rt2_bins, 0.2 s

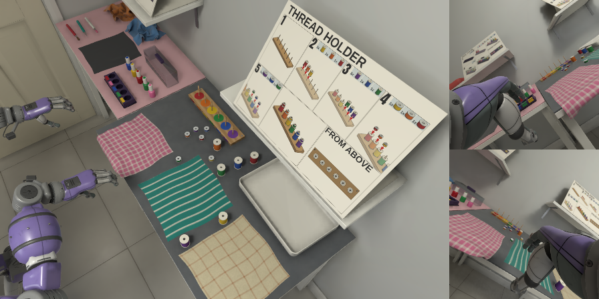R 618 -88 120, 40 -1 -92, 92 -2 40, 72, tips 15 3 125, 21 90 125, 4 91 125, -12 91 122. L 616 295 91, 54 -2 -84, -84 2 -54, 72, tips 15 -3 124, 21 -91 125, 4 -90 125, -12 -91 122. Base. Camera 656 -731 1081, 32 46 -83, 82 -57 0

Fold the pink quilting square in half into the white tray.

0 145 135 126 128 133 129 62 128 128 128 128 128 128 128 128 128 128 128 128 144 120 127 129 137 130 63 128 128 128 128 128 128 128 128 128 128 128 128 128 128 128
